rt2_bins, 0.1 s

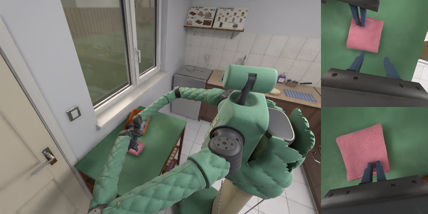R 728 45 836, 0 33 -94, 100 -1 0, 11. L 655 160 916, 0 -33 -94, -100 0 0, 56. Base. Camera 178 721 1824, 34 -74 -58, -90 -43 2

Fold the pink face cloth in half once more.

0 118 125 139 128 128 128 228 128 128 128 128 128 128 126 128 128 128
